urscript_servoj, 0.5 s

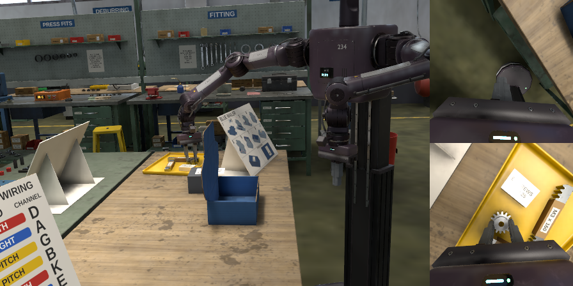R joints 70 73 -120 45 -47 35 0, 340 -673 37, 4 13 -99, 96 -27 0, 31. L joints 84 53 -102 113 -75 -10 148, 408 214 138, 1 0 -100, 0 -100 0, 0. Torso joints 898. Base. Camera 1481 997 575, -60 -77 -23, -78 62 -5
servoj([1.2251, 1.2799, -2.0897, 0.7914, -0.8224, 0.6130, 0.0061]) # right
rq_move(184) # right
servoj([1.4683, 0.9328, -1.7837, 1.9706, -1.3147, -0.1764, 2.5884]) # left
rq_move(255) # left
set_torso([0.898])
set_base([0.000, 0.000, 0.0000])

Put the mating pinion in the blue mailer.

servoj([1.5369, 1.4034, -1.9821, 1.0698, -1.1981, 0.3440, 0.0765]) # right
rq_move(254) # right
servoj([1.4680, 0.9350, -1.7840, 1.9686, -1.3133, -0.1754, 2.5845]) # left
set_base([0.000, 0.000, 0.0001])
